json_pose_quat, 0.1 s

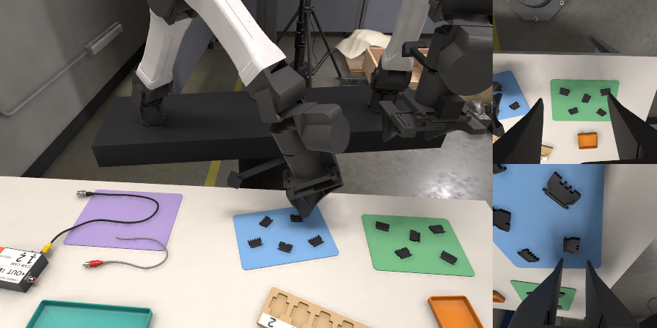R 370 27 27, 10 43 -90, -99 12 -5, 27. L 336 211 168, 4 1 -100, 4 100 1, 75. Camera 813 -111 513, -77 5 -64, 7 100 -1
{"right": {"position": [0.370, 0.027, 0.027], "rotation": [0.184, -0.648, 0.727, 0.133], "gripper": 0.027}, "left": {"position": [0.336, 0.211, 0.168], "rotation": [0.018, 0.020, 1.000, 0.006], "gripper": 0.075}}

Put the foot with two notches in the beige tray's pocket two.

{"right": {"position": [0.375, 0.024, 0.031], "rotation": [0.184, -0.649, 0.725, 0.139]}}
